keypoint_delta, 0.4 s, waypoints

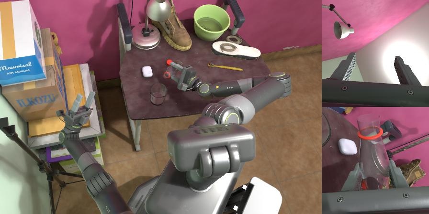R 166 1126 757, -69 26 68, 15 -86 48, 44. L -192 1032 545, 37 -73 58, -45 -69 -57, 70. Camera 1980, 9 89 44, 99 -10 0

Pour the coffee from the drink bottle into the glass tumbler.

R492509488517488526499484496
